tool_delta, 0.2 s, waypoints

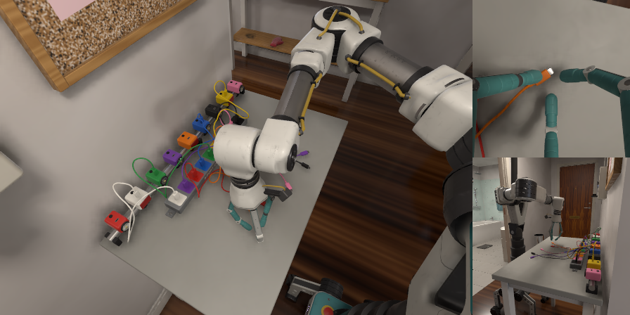R 26 644 270, 13 98 -12, -74 2 -67, 25, tips 0 -19 199, 16 9 199, -17 10 199. Base. Camera 681, -3 79 62, 100 4 0

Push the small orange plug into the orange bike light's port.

R500500500500501504499t500500501i500500500m500500500 B500500500
